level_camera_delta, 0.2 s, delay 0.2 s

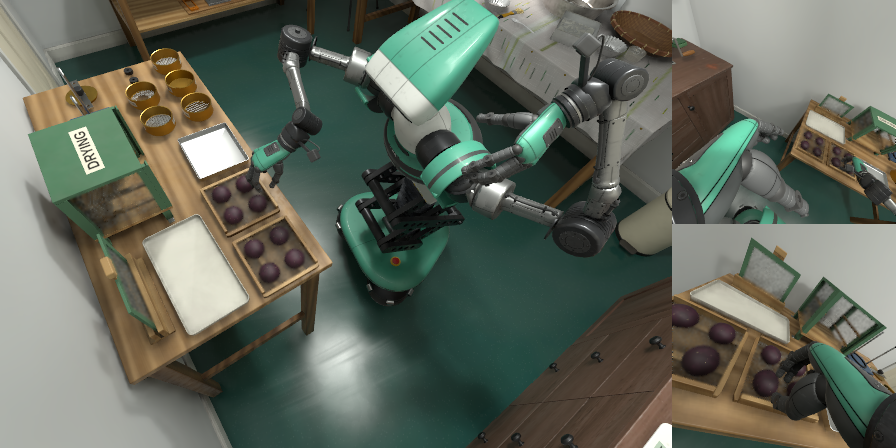R -137 813 594, -13 98 -16, -90 -18 -39, 22, tips 15 28 124, 23 65 125, 6 65 125, -10 40 66, -21 39 59. L 296 459 451, -67 63 39, 30 -24 92, 96, tips 15 12 123, 21 -106 124, 4 -106 125, -13 -107 122, -28 -104 102. Base. Camera 891, 7 86 50, 100 -8 0

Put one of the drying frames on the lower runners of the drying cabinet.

R492504521504489504501t500500500i500500500m501500500r500501500l500501500 L500500500 B500500500
